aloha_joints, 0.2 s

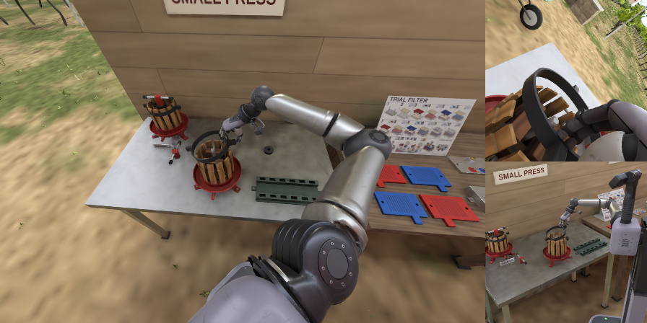R joints 117 85 67 103 -68 -60 -32, 469 -298 276, 1 1 -100, 71 71 2, 27, tips 11 20 104, 20 59 105, 5 60 106, -9 36 47. Torso joints 846. Base. Head -40 52. Camera 109 -51 712, 47 -39 -79, -64 -77 0
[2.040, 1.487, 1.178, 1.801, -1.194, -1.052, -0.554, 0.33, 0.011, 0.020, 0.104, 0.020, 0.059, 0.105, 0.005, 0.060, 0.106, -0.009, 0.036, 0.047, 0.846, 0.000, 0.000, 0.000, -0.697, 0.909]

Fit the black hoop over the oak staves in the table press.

[2.012, 1.502, 1.149, 1.819, -1.211, -0.998, -0.561, 0.14, 0.015, 0.043, 0.097, 0.018, 0.045, 0.101, 0.005, 0.046, 0.100, -0.009, 0.036, 0.047, 0.846, 0.000, 0.000, 0.000, -0.696, 0.909]
